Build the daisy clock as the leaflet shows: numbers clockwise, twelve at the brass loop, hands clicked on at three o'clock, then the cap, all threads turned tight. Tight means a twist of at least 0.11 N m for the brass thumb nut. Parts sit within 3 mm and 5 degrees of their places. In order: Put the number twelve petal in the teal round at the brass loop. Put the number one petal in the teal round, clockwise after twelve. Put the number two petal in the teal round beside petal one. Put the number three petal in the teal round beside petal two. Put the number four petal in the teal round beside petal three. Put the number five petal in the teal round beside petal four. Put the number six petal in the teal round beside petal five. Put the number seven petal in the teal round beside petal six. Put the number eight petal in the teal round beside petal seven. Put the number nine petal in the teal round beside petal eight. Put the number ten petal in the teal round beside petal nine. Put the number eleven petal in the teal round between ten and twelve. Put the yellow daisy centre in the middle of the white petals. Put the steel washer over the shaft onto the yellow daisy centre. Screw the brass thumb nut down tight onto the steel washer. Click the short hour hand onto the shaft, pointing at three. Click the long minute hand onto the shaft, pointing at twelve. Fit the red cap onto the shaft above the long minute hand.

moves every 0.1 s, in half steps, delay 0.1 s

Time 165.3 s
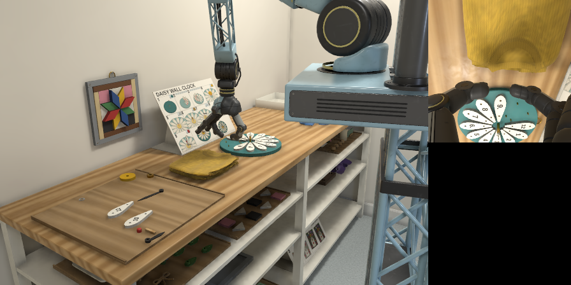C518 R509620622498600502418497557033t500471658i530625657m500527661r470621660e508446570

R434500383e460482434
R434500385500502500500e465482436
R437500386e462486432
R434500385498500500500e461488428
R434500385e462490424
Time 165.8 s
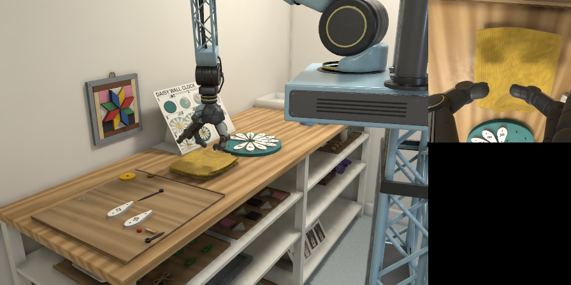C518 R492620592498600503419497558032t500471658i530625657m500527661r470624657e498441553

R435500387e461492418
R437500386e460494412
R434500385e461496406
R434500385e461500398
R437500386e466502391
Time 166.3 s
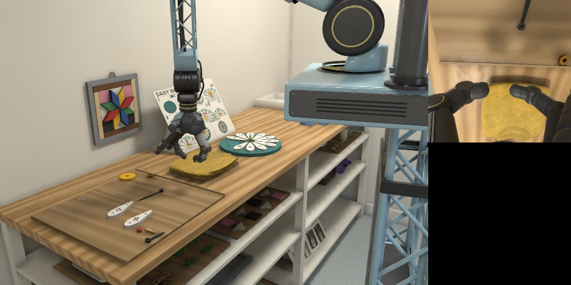C518 R475620563498600502419497558032t500471658i530625657m500527661r470624657e488439531

R439500388498502502500e469504386
R439500390e475506387
R438498392500500500500e485502405
R438498392e493502424
R438498392e496502431
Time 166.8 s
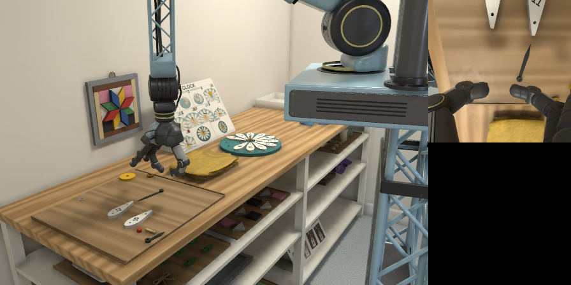C518 R459620534498600502419497559032t500471658i530625657m500527661r470624657e480440503

R437502390
R437508390
R440522396
R453546418
R469560447
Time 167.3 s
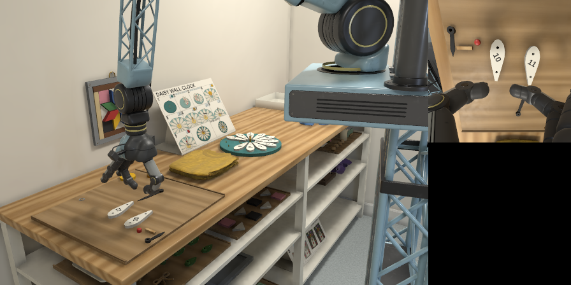C518 R442621506498600502419497559032t500471658i530625657m500527661r470624657e478445479

R487554476
R496536493
R500516500
hold
hold
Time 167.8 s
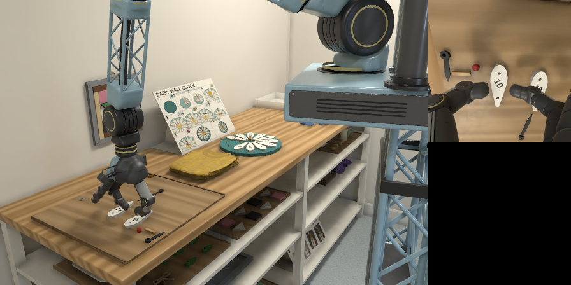C518 R438633499498600502419497558032t500471658i530625657m500527661r470624657e474455474

hold
hold
R500500502
R501500504
hold
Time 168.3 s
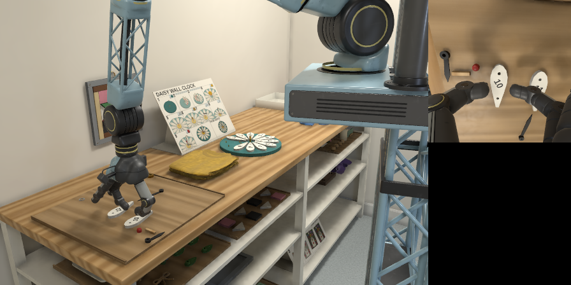C518 R438633499498600502419497558032t500471658i530625657m500527661r470624657e474455475

hold
hold
R502510500500502502500t500498500m500502500
R502522500
R502532500
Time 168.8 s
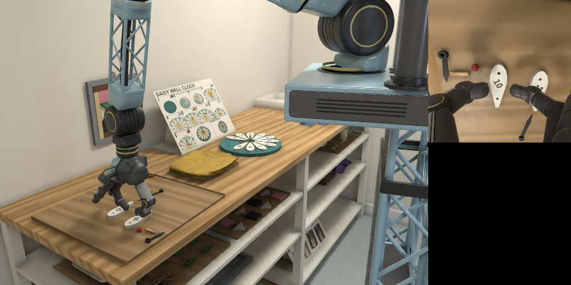C518 R439634499497600502419496559034t500470658i530625657m500527661r470624657e473455476

R500532498
R500526500
R500518500
hold
hold
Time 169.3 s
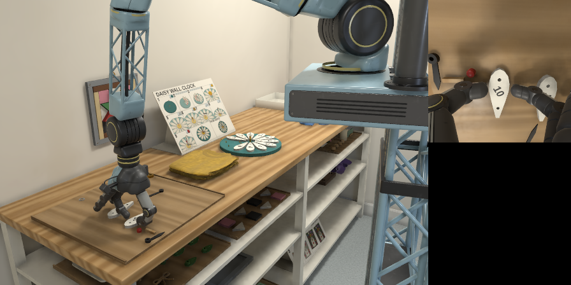C518 R439640499497600502419496559036t500469658i530625657m500528661r470624657e470460479

R500500500
hold
Rt500503500m500497500
Rt500506500m500494500
hold
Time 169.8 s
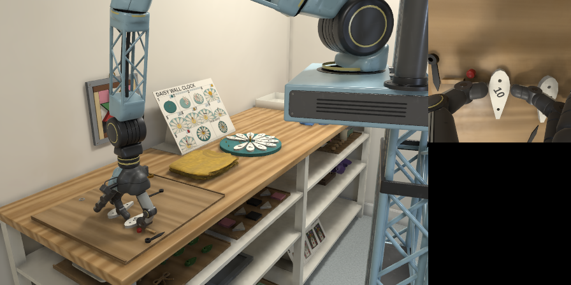C518 R439641499497600502419496559034t500470658i530625657m500527661r470624657e470461479

Rm500494500
Rt500498499m500498499
Rt500504497i500498501m500490495r500498501
Rt500503497i500496504m500492495r500496504
R500498500t500505498i500494505m500493497r500494505
Ri500492506m500492497r500492506
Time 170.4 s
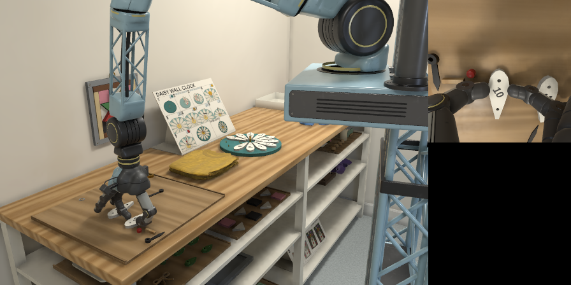C518 R439641499497600502419496559028t500472658i530622659m500523660r470622659e470461479

R500496500t500506498r500494505
R500492500t500507497i500494504m500490496r500494504
R500484500i500494504r500494504
R502470502t500508497i500494504m500488495
R506440509500502500500i500494504r500493504
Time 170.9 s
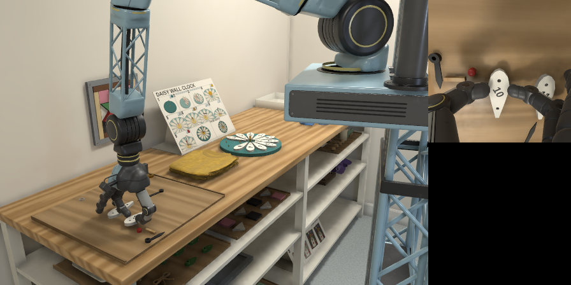C518 R438638499497600502419496559027t500472658i530612667m500523660r470612667e471459479

R513414524500504500500t500509496i500493504m500487494r500493504e536430487
R528416558500506500500i500493504m500486494r500493504e535428520
R544438589500508498500t500509495i500493504m500485493r500493504e526440560
R554468616500510498500t500510495i500493504r500493504e517460596
R559488623500510498500t500509495i500493504r500493504e512478614
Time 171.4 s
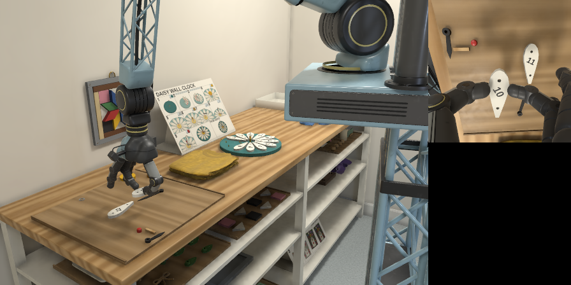C518 R446620516496600502423496564027t500473658i530602673m500523661r470601673e479442489

R561498622500510498500i500494503m500486493r500494503e512488620
R559500621500510498500t500509496e516490619
R559500623500512500500i500497501m500486494e522494618
R560500625500514500500e527496615
R561500624500514500500e530498608
